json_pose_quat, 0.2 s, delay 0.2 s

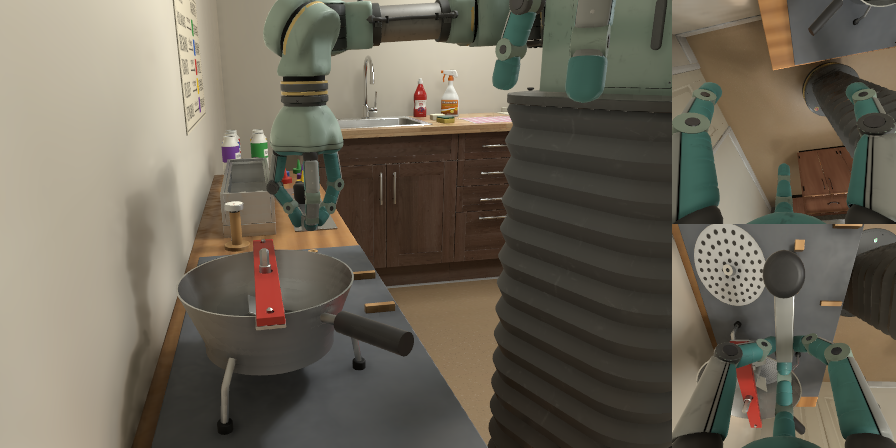R 522 -138 167, 1 0 -100, -65 76 -1, 13, tips 0 -14 146, 13 8 145, -12 7 145. L 504 264 354, 0 0 -100, 0 -100 0, 142, tips 0 82 147, 71 -41 147, -71 -41 147. Base. Camera 824 493 362, -46 -84 -28, -87 48 -3
{"right": {"position": [0.522, -0.138, 0.167], "rotation": [0.002, -0.349, 0.937, -0.002], "gripper": 0.013, "thumb": [0.000, -0.014, 0.146], "index": [0.013, 0.008, 0.145], "middle": [-0.012, 0.007, 0.145]}, "left": {"position": [0.504, 0.264, 0.354], "rotation": [0.000, -1.000, 0.000, 0.001], "gripper": 0.142, "thumb": [0.000, 0.082, 0.147], "index": [0.071, -0.041, 0.147], "middle": [-0.071, -0.041, 0.147]}, "base": [0.000, 0.000, 0.000]}

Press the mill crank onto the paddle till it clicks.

{"right": {"position": [0.605, -0.060, 0.213], "rotation": [0.001, -0.361, 0.933, -0.002], "gripper": 0.014, "thumb": [0.000, 0.009, 0.132], "index": [-0.016, -0.009, 0.123], "middle": [0.015, -0.009, 0.124]}, "left": {"position": [0.505, 0.266, 0.353]}}
